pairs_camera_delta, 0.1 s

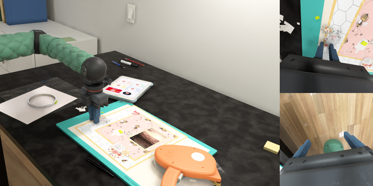R -341 307 293, -8 90 44, -70 26 -66, 110. L -177 102 1093, -7 90 44, 71 35 -61, 18. Camera 603, 8 -90 -44

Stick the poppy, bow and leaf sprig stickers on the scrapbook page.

R: position x=+0 y=+0 z=+0 rotation rx=+0.0 ry=+0.0 rz=-0.1 | L: position x=+0 y=+1 z=+1 grip=-6
